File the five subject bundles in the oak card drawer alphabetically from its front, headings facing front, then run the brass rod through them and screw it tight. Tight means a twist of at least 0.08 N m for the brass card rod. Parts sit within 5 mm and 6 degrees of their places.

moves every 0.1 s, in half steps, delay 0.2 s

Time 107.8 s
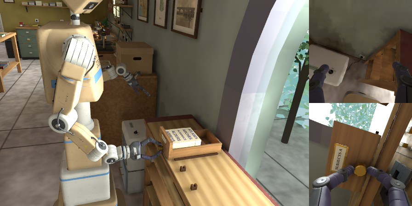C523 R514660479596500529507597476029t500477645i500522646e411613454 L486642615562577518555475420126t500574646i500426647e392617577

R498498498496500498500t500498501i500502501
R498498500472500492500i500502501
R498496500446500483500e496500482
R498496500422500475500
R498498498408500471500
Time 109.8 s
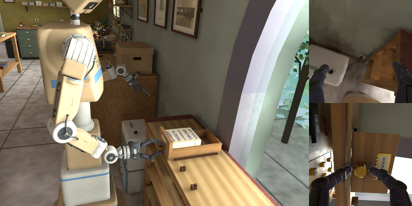C523 R513660479596500529494402520034t500474646i500525647e417614437 L486642615562577518555475420126t500574646i500426647e392616578

R500498498402500469500
R498498500400500469500
R498498500398502469500
R498496500398502469500
R500496500398500469500
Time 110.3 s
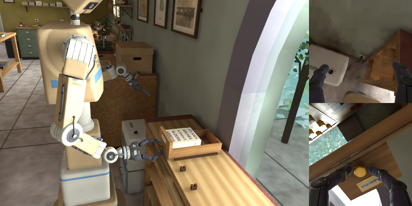C523 R513660479596500529473463589034t500474646i500525647e423614433 L486642615562577518555475420126t500574646i500426647e392617577

R498498500402500469500
R498498500400500469500
R498498500400500469500
R498496500398500469500
R498498500400500469500
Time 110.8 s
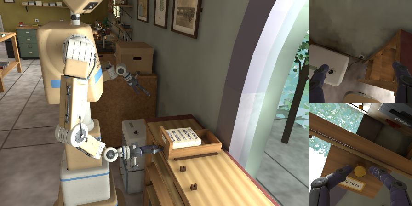C523 R514660479596500529476556579034t500474646i500525647e429615432 L486642615562577518555475420126t500574646i500426647e392617577

R500498498400500469500
R500498500400500469500
R498496500402500469500
R498496500414500473500
R498498500432500479500
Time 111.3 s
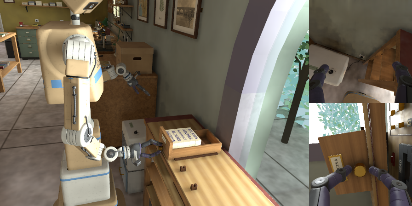C523 R514660479596500530499600501034t500474646i500525647e434615431 L486642615562577518555475420126t500574646i500426647e392617577

R498498500462500487500
hold
hold
Rt500506500i500494500
R498498500500500500500t500503499i500496499
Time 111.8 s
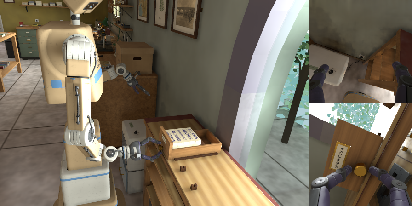C523 R514660479596500529509595469034t500474646i500525647e435615432 L486642615562577518555475420126t500574646i500426647e392617577

Rt500510497i500486496
Rt500505500i500495500
Rt500503501i500501501
Rt500505499i500492498
Rt500513494i500478490
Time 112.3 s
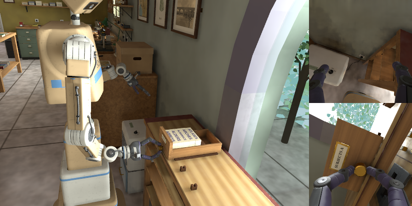C523 R513660479596500529509595469022t500481646i500519646e435615432 L486642615562577518555475420126t500574646i500426647e392617577

Rt500520490i500468484
R500498498504500500500i500470485
R498496498526500508500t500521491i500469485
R498496498554500517500
R498498498578502523500
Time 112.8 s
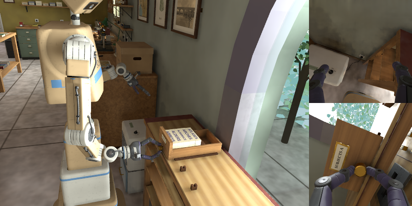C523 R514660479596500530507597477019t500482645i500517645e435615431 L486642615562577518555475420126t500574646i500426647e392617577

R498498500592502529500t500520491
R498498500600500531500
R498498498598500531500
R498498498600500531500
R498498498602500531500
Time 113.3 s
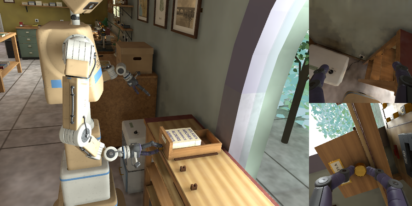C523 R514660479596500529483582555018t500482645i500517646e430615431 L486642615562577518555475420126t500574646i500426647e392617577

R498500500600500531500
R498500500600500533500
R498500500600500533500
R498500500602500531500e486498504
R498500500602500531500
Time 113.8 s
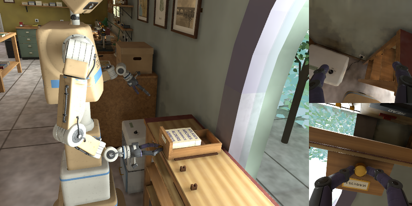C523 R514660479596501529471498596018t500482645i500517646e424614432 L486642615562577518555475420126t500574646i500426647e392617577

R498500500602500531500
R498500502600498531500
R498500502600498533500
R498500502600500533500
R498500502602500531500
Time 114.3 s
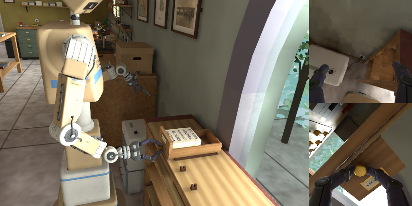C523 R514660478595500530484416552018t500482645i500517646e420614434 L486642615562577518555475420126t500574646i500426647e392617577

R498500502602500531500
R498498502600500531500
R498498502602500531500
R498498504602500531500
R498498504602498531500
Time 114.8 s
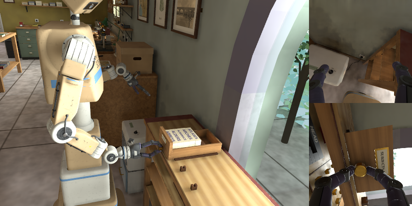C523 R514660478596500529512408463018t500482645i500517646e415613438 L486642615562577518555475420126t500574646i500426647e392617577

R498498502600498531500
R498496502600500531500
R498496502600500531500
R498496502598500529500
R498496502600500531500
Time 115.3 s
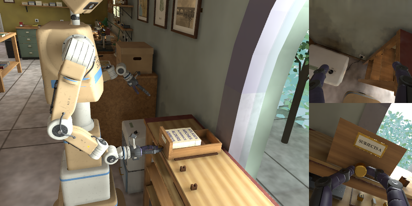C523 R514660478596500530529481406018t500482645i500517646e412613444 L486642615562577518555475420126t500574646i500426647e392617577

R498496502598500531500
R498496500600500529500
R498496500600500529500e502500516
R498496500598500531500
R498496500584500527500
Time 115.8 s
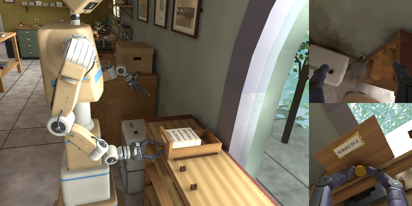C523 R514660479596500529521571433018t500482645i500517646e411613450 L486642615562577518555475420126t500574646i500426647e392617577

R498498500566502521500
R498498500540500511500
hold
R498498498502500500500
hold
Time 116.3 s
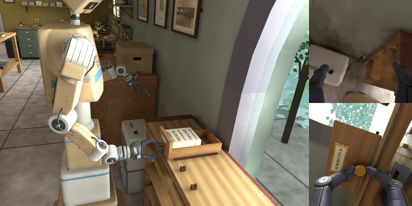C523 R514660479596500529508597476018t500482645i500517646e412613453 L486642615562577518555475420126t500574646i500426647e392617577

Rt500516493i500476489
Rt500505498i500492497
Rt500499500i500501500
Rt500497500i500503500
Rt500495500i500505500
Rt500494500i500507500
hold
